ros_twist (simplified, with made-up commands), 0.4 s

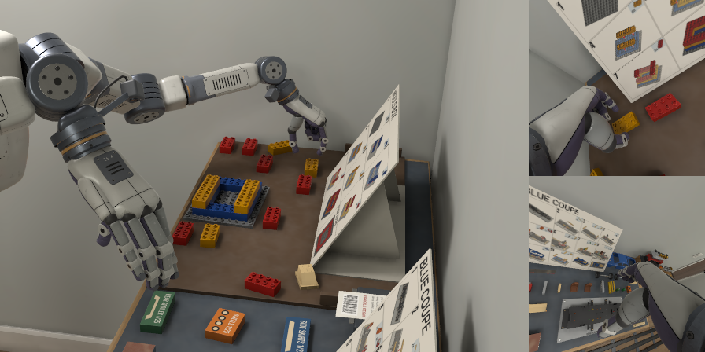R 621 -65 1224, 0 0 -100, 100 0 0, 96, tips 15 -12 123, 21 106 124, 4 106 125, -13 107 122, -28 104 102. L 242 833 936, 0 -1 -100, -85 -53 0, 28, tips 15 -17 124, 15 -76 125, 6 -44 74, -10 -41 66, -21 -39 60. Base. Camera 1239 -588 1742, -56 70 -45, 77 63 2

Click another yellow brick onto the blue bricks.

right_twist: {linear: {x: 0.000, y: 0.000, z: 0.000}, angular: {x: 0.00, y: 0.00, z: 0.00}}
right_gripper: {position: 0.096}
right_thumb: {thumb_x: 0.000, thumb_y: 0.000, thumb_z: 0.000}
right_index: {index_x: 0.000, index_y: 0.000, index_z: 0.000}
right_middle: {middle_x: 0.000, middle_y: 0.000, middle_z: 0.000}
right_ring: {ring_x: 0.000, ring_y: 0.000, ring_z: 0.000}
right_little: {little_x: 0.000, little_y: 0.000, little_z: 0.000}
left_twist: {linear: {x: -0.008, y: 0.045, z: -0.037}, angular: {x: 0.00, y: 0.02, z: 0.01}}
left_gripper: {position: 0.028}
left_thumb: {thumb_x: 0.000, thumb_y: 0.000, thumb_z: 0.000}
left_index: {index_x: 0.000, index_y: 0.000, index_z: 0.000}
left_middle: {middle_x: 0.000, middle_y: 0.000, middle_z: 0.000}
left_ring: {ring_x: 0.000, ring_y: 0.000, ring_z: 0.000}
left_little: {little_x: 0.000, little_y: 0.000, little_z: 0.000}
cmd_vel: {linear: {x: 0.000, y: 0.000}, angular: {z: 0.000}}
